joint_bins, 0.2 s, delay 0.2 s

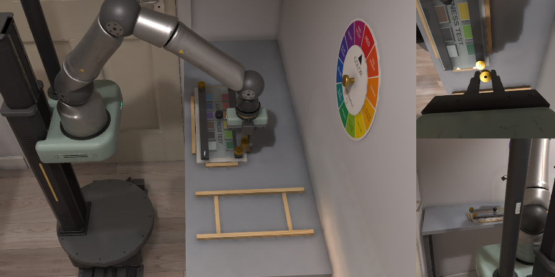R joints 31 30 17 96 -10 55 -100, 547 -168 98, 0 0 -100, 100 0 0, 24. Torso joints 456. Base. Camera 406 -1027 1103, 3 66 -75, 100 -4 0

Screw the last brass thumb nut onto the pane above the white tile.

151 116 148 151 123 122 48 33 128 128 128 128
